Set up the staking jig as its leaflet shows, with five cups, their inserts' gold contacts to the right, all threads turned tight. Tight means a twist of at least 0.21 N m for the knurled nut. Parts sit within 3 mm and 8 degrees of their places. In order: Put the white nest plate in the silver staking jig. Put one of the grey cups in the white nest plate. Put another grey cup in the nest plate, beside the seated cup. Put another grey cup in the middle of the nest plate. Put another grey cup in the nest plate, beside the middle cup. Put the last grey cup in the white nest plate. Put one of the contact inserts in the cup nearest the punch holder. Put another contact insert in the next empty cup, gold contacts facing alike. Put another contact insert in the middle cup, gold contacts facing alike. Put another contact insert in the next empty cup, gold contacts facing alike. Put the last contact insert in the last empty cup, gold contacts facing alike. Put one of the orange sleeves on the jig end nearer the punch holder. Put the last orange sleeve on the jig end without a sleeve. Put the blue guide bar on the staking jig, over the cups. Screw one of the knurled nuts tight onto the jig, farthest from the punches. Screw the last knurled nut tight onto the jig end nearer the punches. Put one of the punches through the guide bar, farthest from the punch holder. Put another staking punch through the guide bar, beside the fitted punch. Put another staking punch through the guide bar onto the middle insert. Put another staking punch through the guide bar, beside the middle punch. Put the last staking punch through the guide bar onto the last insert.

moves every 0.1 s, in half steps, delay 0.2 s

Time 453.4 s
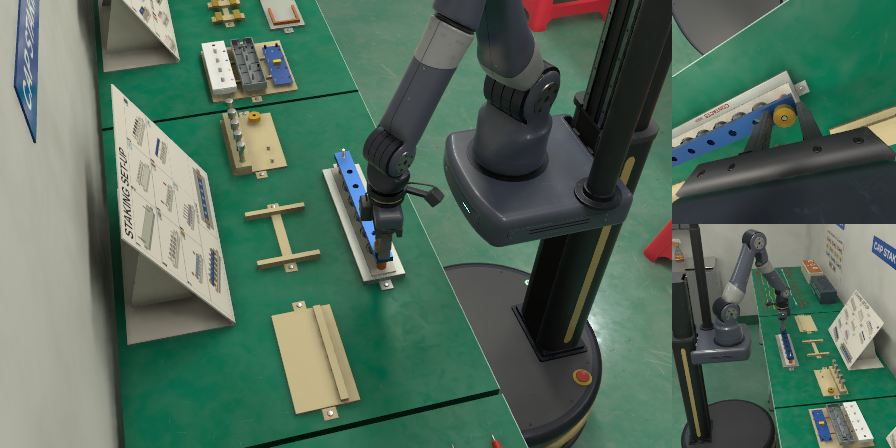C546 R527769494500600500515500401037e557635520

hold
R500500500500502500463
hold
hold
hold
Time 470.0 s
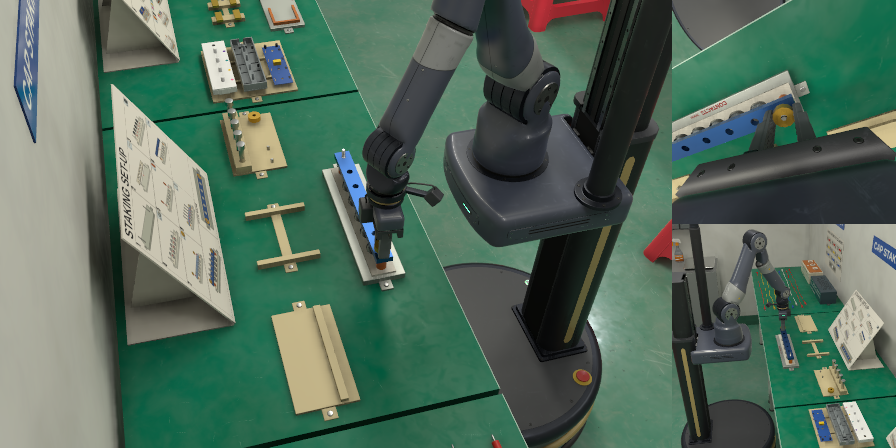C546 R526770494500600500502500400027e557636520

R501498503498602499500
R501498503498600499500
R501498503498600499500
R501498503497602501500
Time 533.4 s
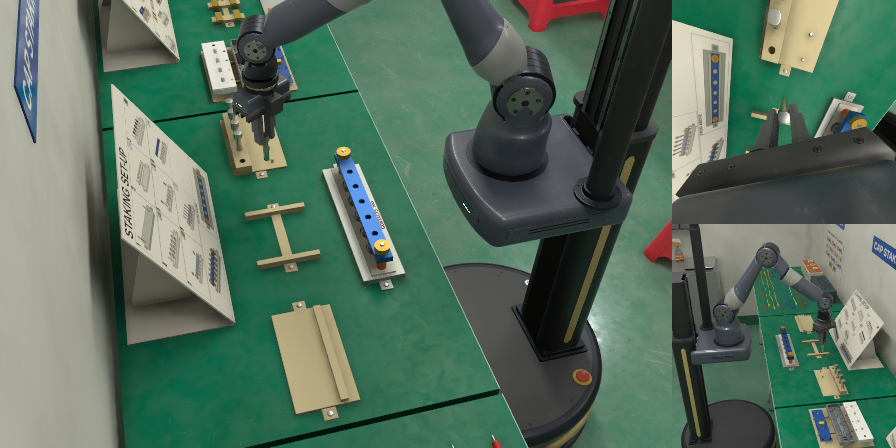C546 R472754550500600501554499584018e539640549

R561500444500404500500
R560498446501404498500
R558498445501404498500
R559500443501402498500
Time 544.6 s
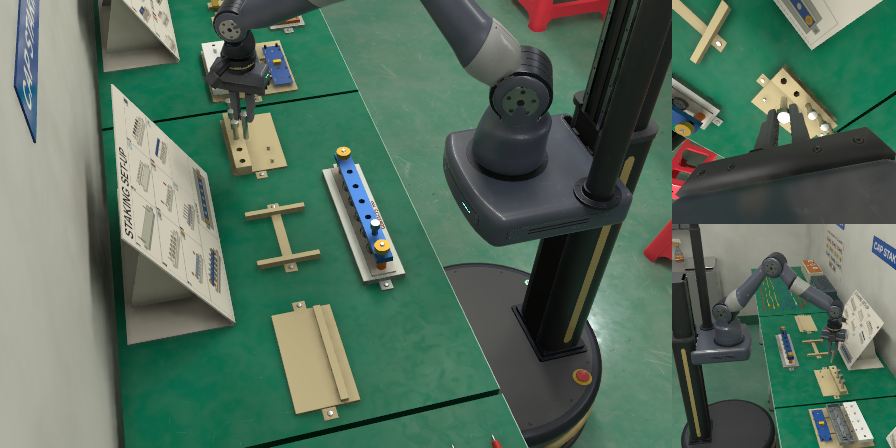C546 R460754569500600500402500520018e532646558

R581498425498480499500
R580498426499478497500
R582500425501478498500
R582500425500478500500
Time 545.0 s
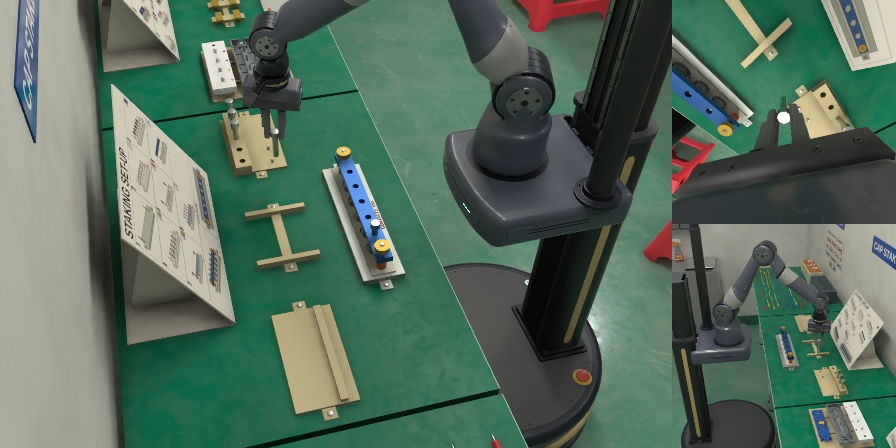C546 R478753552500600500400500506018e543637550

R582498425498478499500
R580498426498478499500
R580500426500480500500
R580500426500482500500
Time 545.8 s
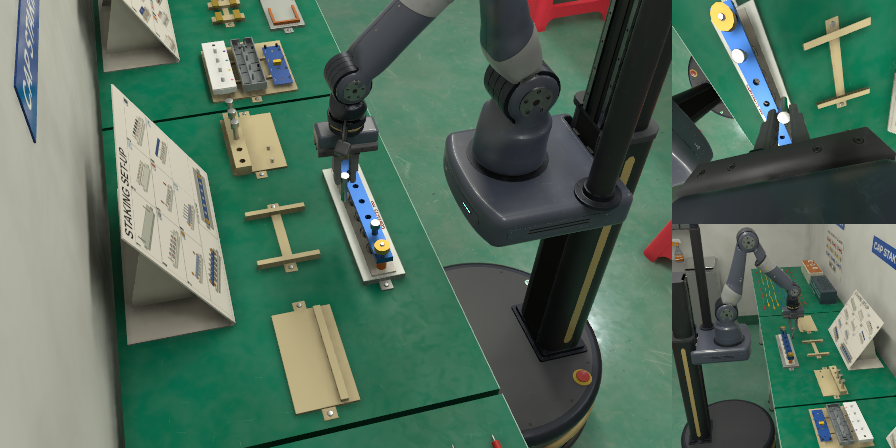C546 R513754520499600501403500476018e563628538

R509502491
R503500499
hold
hold
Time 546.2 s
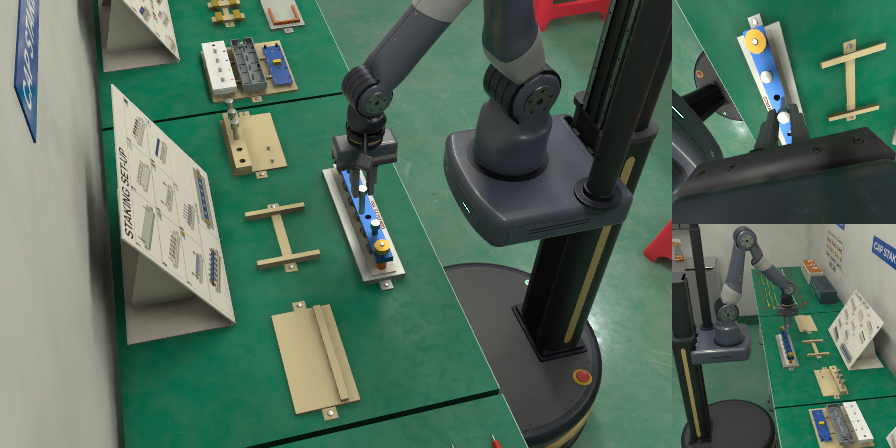C546 R517755516500600500403500474018e564628537

hold
hold
R499500502500498500500
hold
R499500502500500500500
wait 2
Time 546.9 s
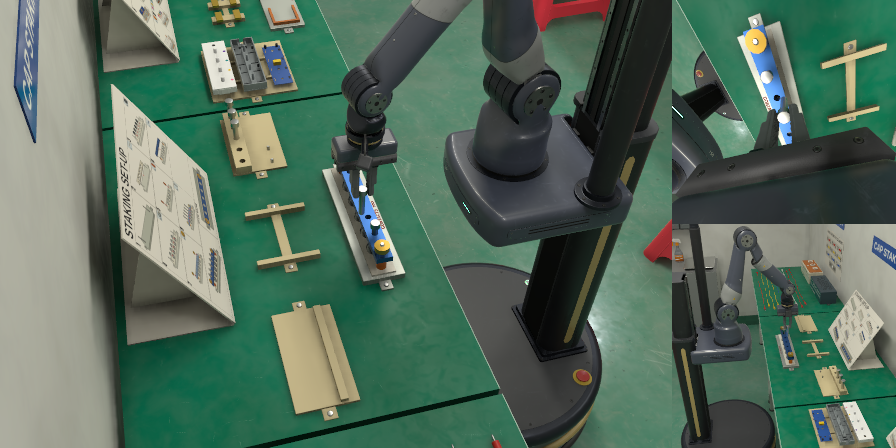C546 R517755516500600500404500474018e564628537

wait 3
R510500502
R518504504497500501500
R518506504
R514508504
R505510502
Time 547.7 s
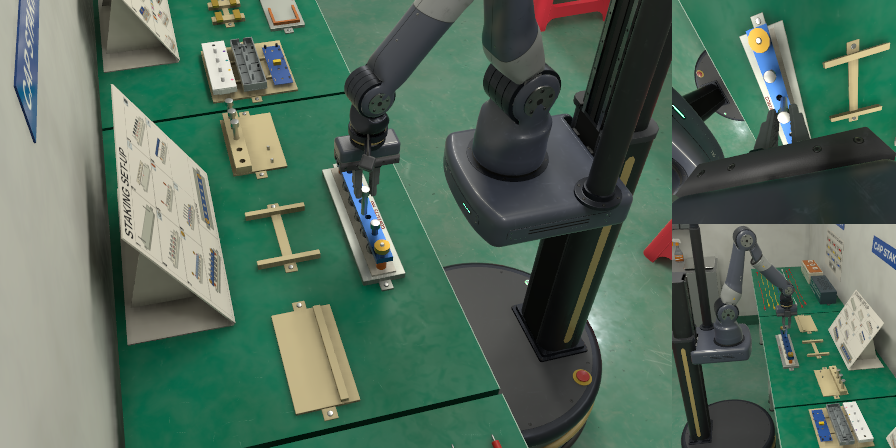C546 R520755516500600499404499474018e565628538

R502512501
R502516501
R501524503
R499532502
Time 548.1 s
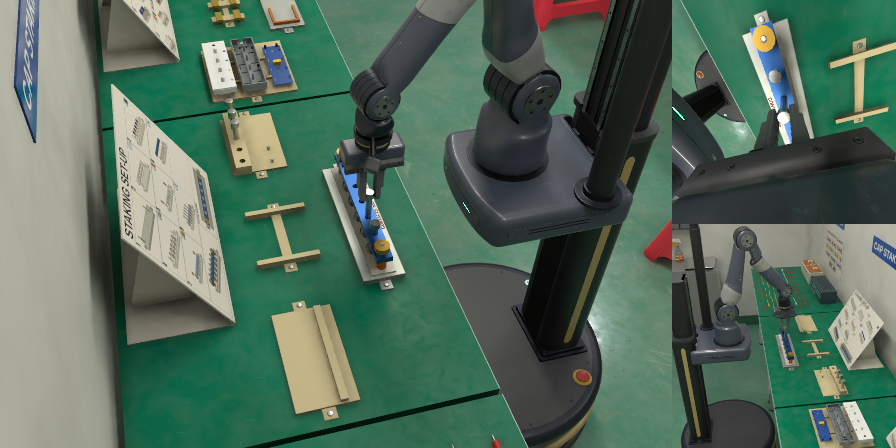C546 R521758516500600499404499474018e563629537

R500534500
R500526500
R501516503
hold
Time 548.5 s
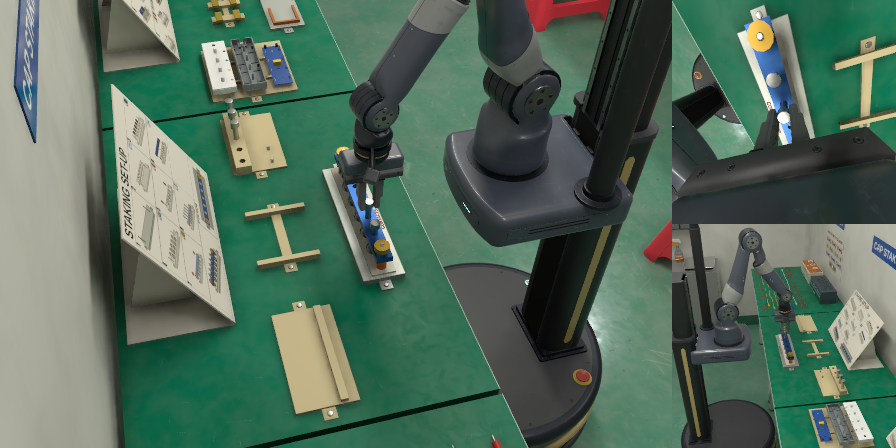C546 R521766516500600499404500474018e557632534

hold
R500498500
hold
R500500500500500500511
hold
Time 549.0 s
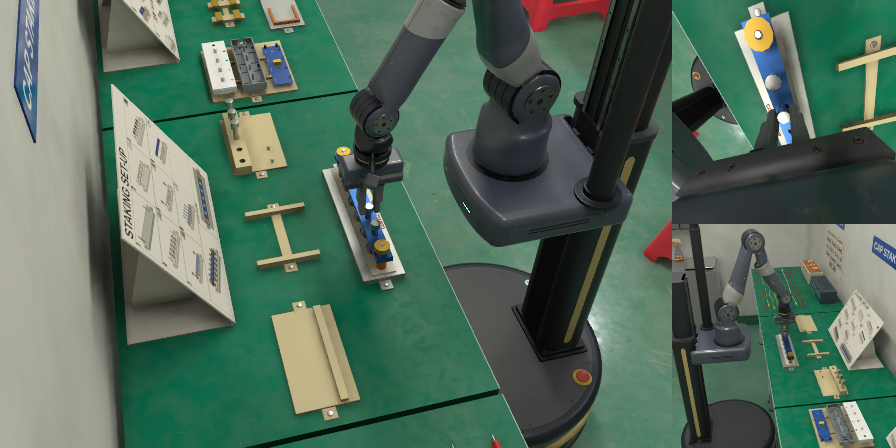C546 R521766516500600499404499474018e556632533

hold
hold
hold
hold
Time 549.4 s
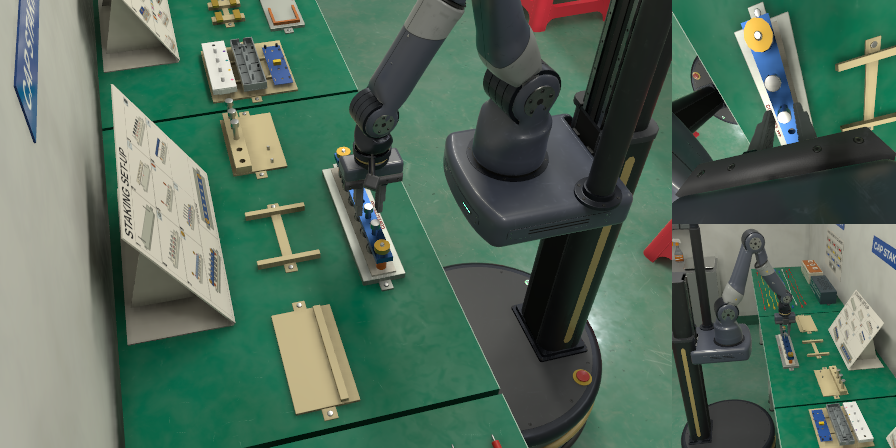C546 R521767516500600499404500474029e556632533

R501482503
R498464505
R482452520500504500503
R465452539500506500500
R446466557500508500500
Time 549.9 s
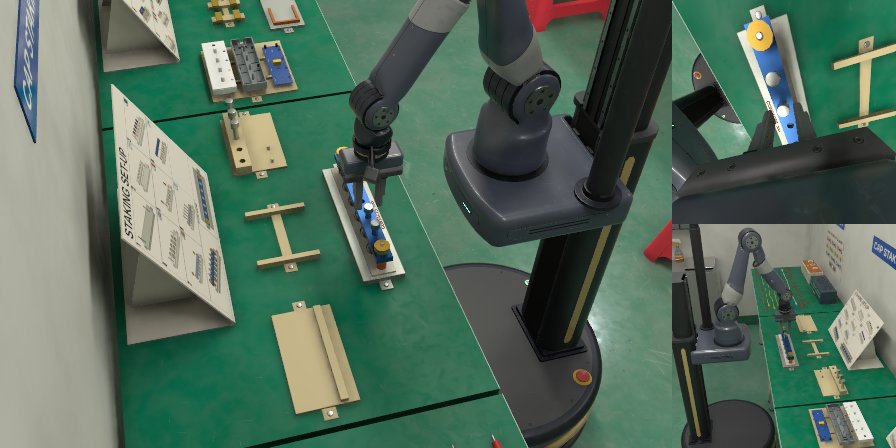C546 R519760518500600499403499475031e561630537

R434484569500512500500
R428496575501514498500
R423498577501516498500
R423500577502518501500
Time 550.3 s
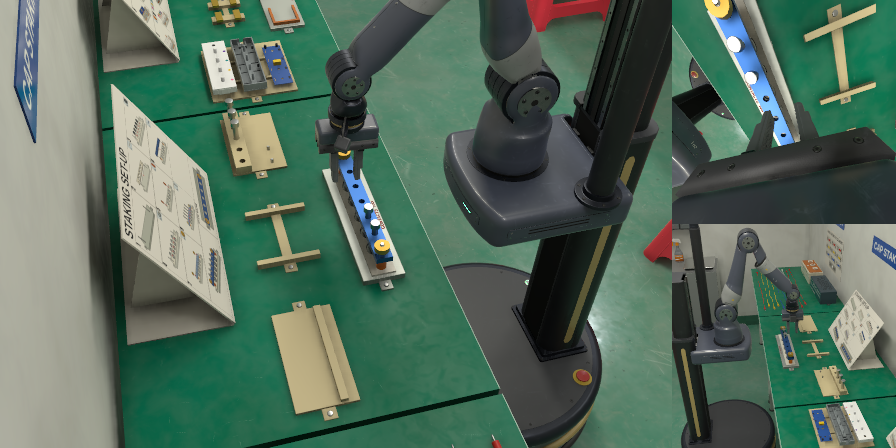C546 R505755532500600499401500483032e557630543

R426500576502518501500
R426500576502518501500
R425500578502520501500
R425500578502520501500
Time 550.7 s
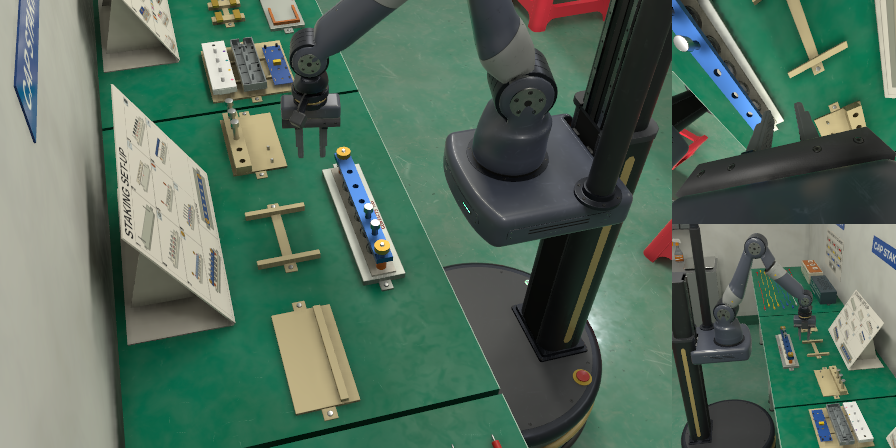C546 R488755548500600499400500496032e547635549

R423500577502520501500
R426500576500518500500
R427500574500518500500
R426500576502518501500
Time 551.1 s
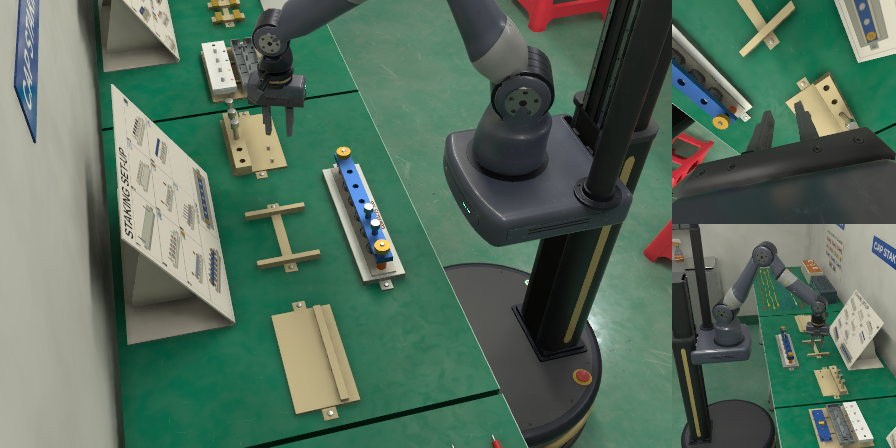C546 R471756565501600499401501511032e536642557

R427502572502514501500
R431510570501512503500
R439522562501510503500
R459532543500508500500
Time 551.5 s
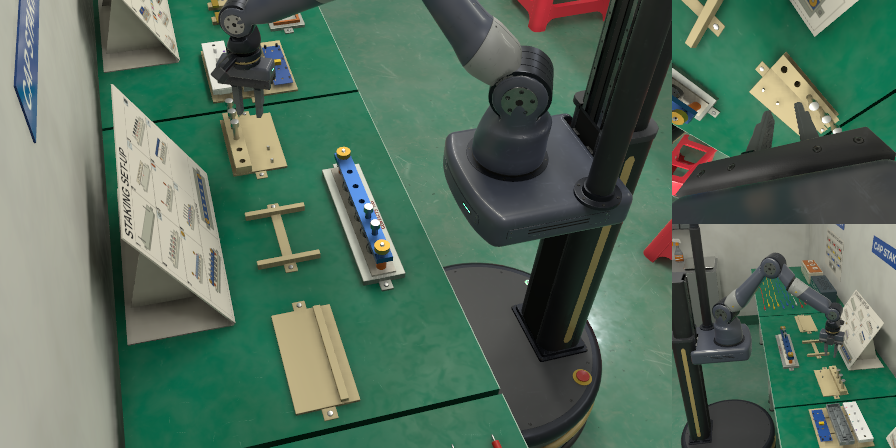C546 R453757583500600499403500524032e525653565

R479536521
R492524507
R499510502
R500502500
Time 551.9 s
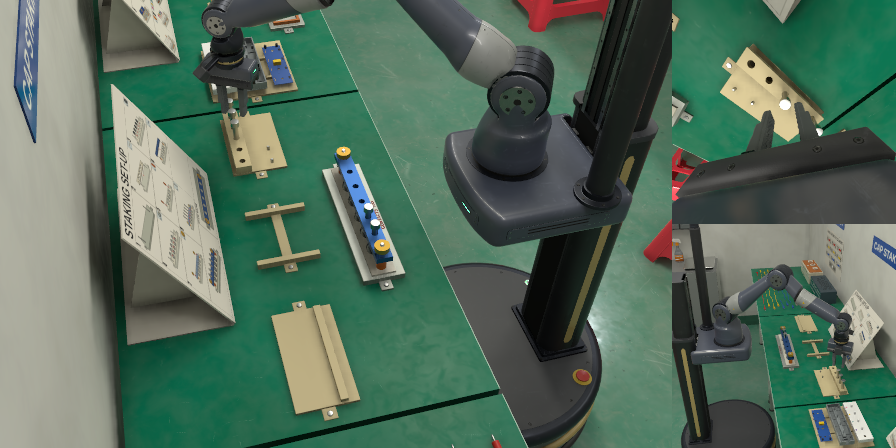C546 R448764588501600499403501526032e519662569

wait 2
R503498499
hold
R503504499501500503500
R501512498
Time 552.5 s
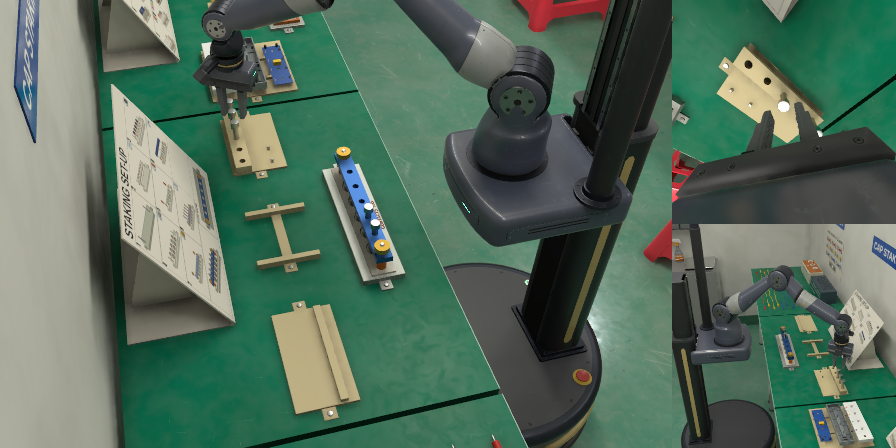C546 R448764588500600499403500526032e519662569

R501520498
R501526498
R501526498
R501520498
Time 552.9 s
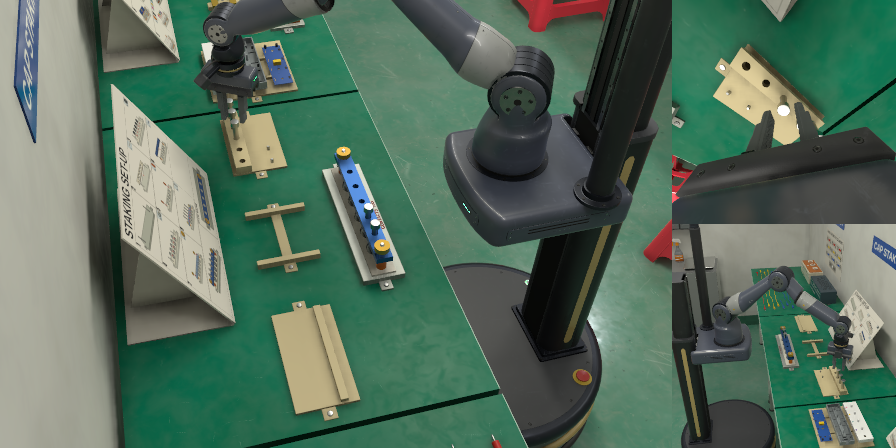C546 R448769587500600500403500526032e518664569

hold
R502502501
R502500501502498501468
hold
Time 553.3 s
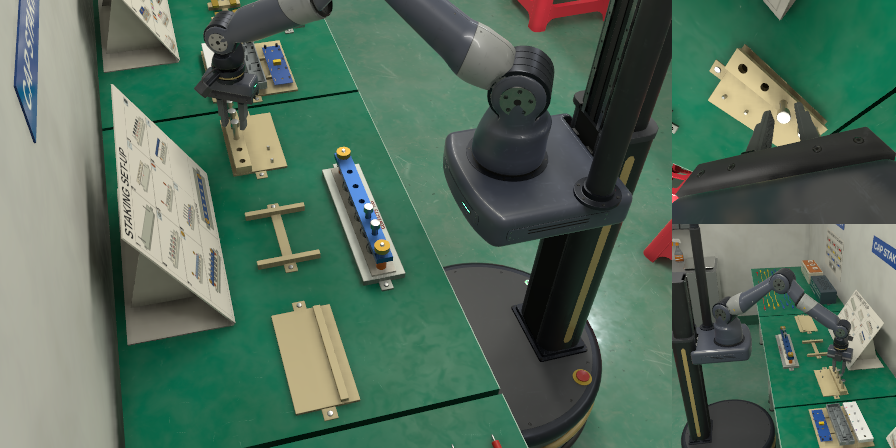C546 R448772587500600500403500526032e517665569

R503498499500500500500
hold
hold
hold
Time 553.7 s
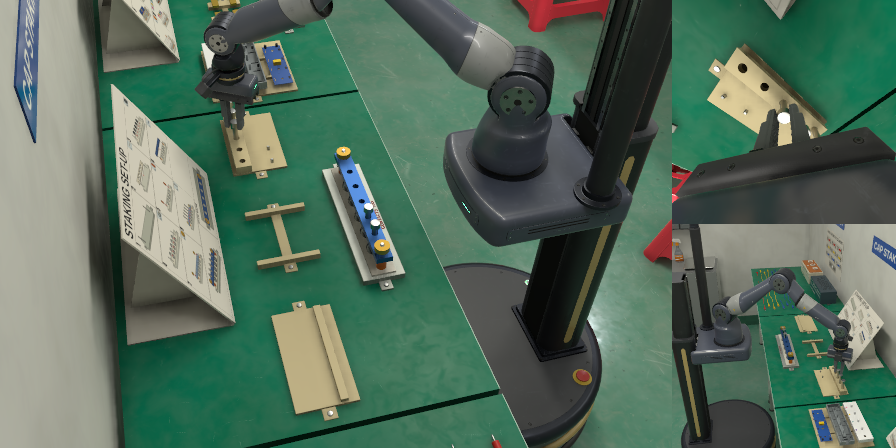C546 R448772587500600500403499525018e517665569

hold
hold
R504498500
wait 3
R503480499
R503460499
R507438494
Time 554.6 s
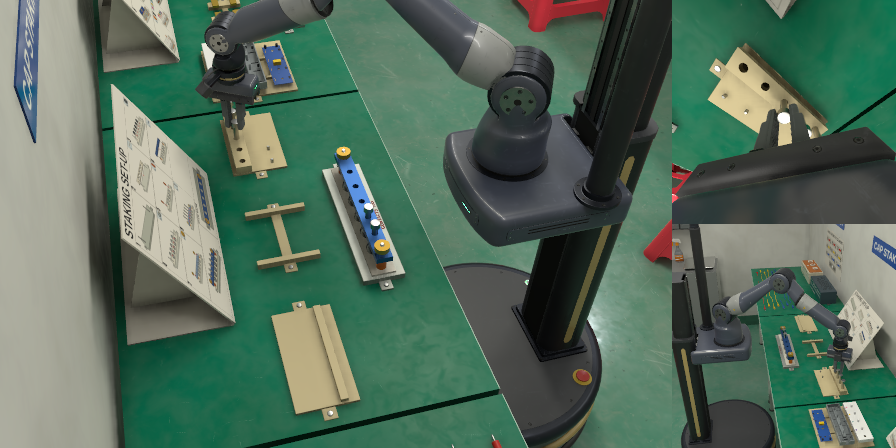C546 R448770587500600500403500525018e517664569

R515424487
R536434468500496500500
R558458450500490500500
R572476434500486500500
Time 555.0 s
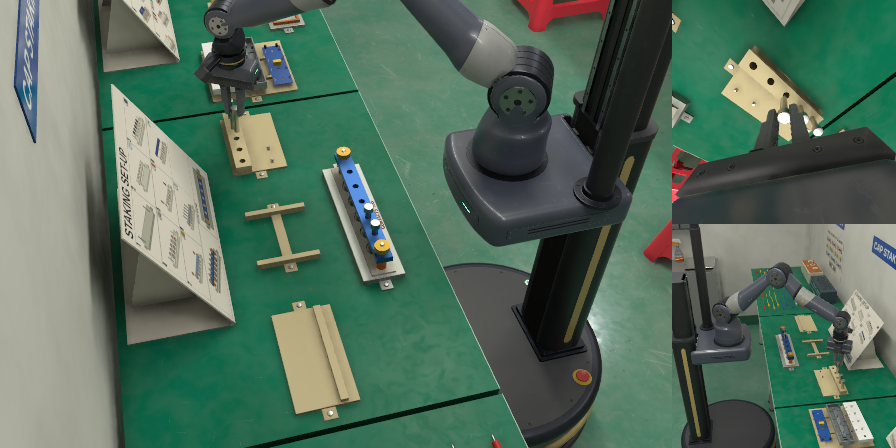C546 R450758585499600500403499525018e524655566

R578490430499482497500
R582496427499480497500
R580498426500480500500
R580498426500480500500
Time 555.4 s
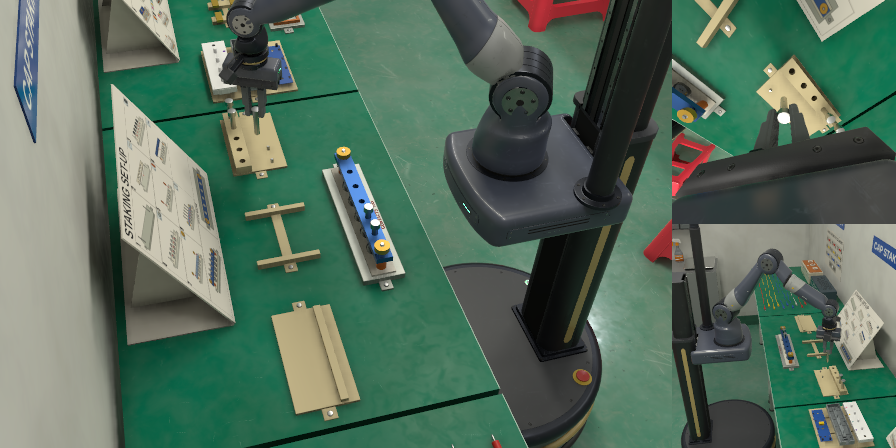C546 R466753571500600500401500514018e535643558

R579500428498478499500
R579500428498478499500
R579498428498480499500
R579498428499480497500
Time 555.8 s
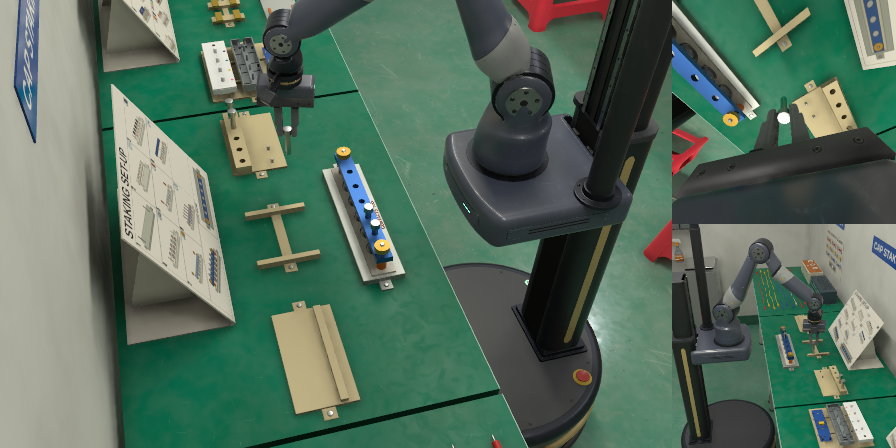C546 R484753554499600500400499497018e547635551

R580500426501480498500
R579500428500480500500
R578500430498482499500
R562502445498488499500
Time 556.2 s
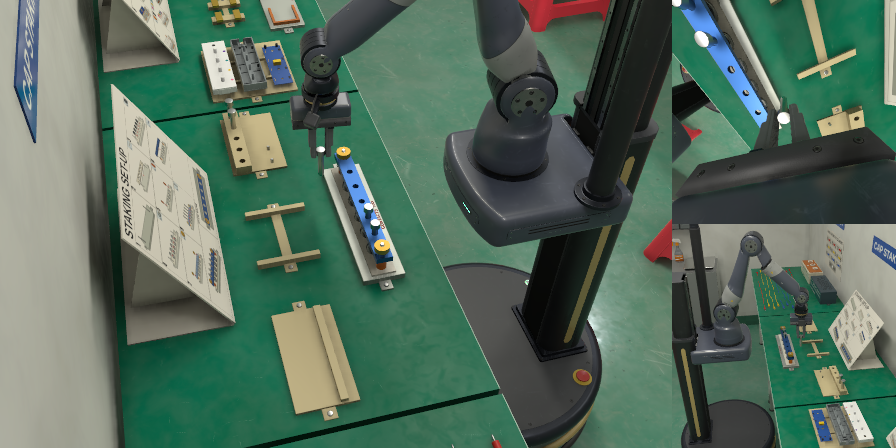C546 R501753538500600501402500482018e558630544

R544504461
R523504478
R511502490
hold
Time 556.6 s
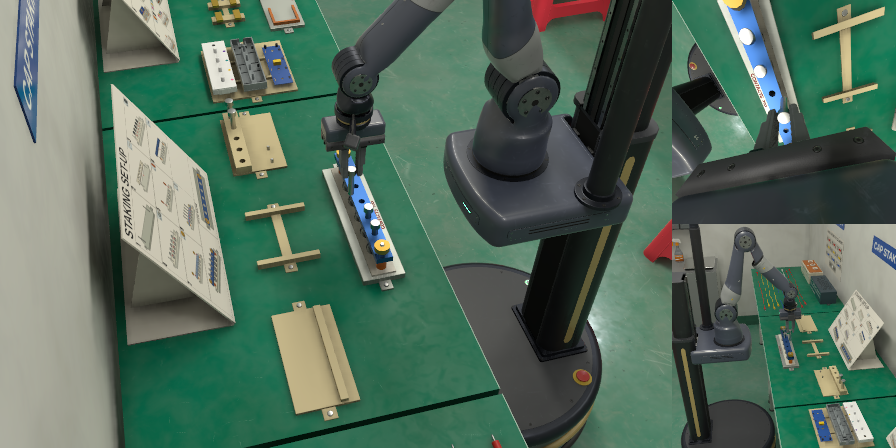C546 R514754527500600500403500474018e564628541

hold
hold
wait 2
R497500501
hold
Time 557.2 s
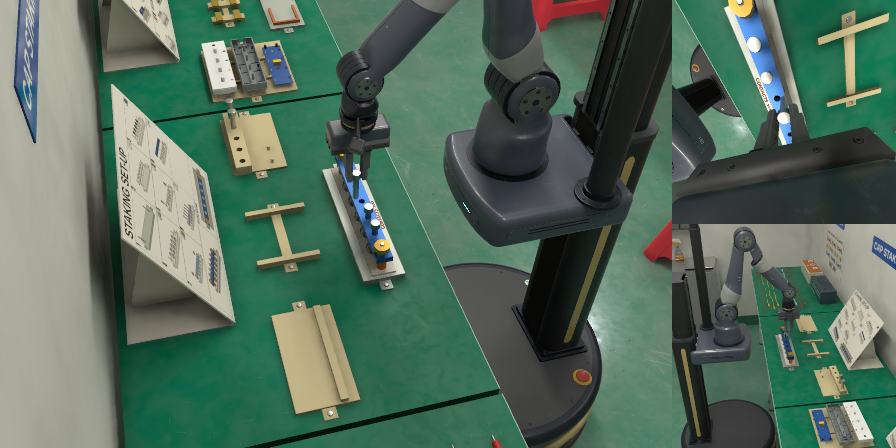C546 R514754526500600500403500474018e564628541

hold
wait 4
R509502504500498500500
R519506506499498502500
R519506506
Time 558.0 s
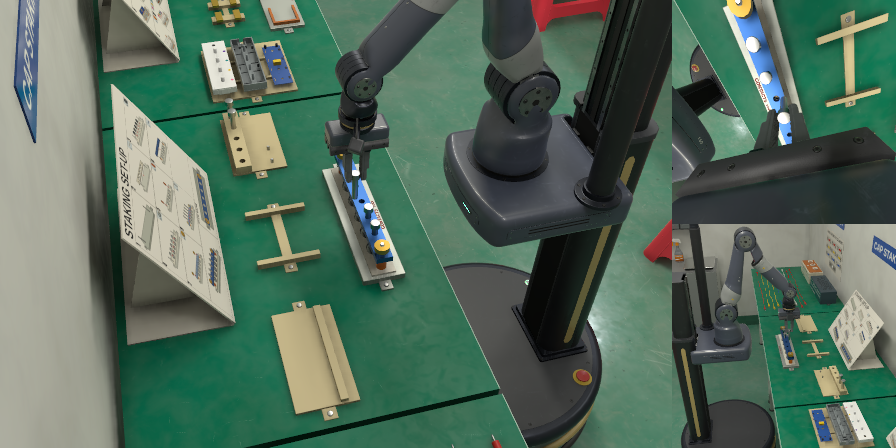C546 R514755526500600500403500474018e564628541

R515508505
R508510502
R502512501
R500518500
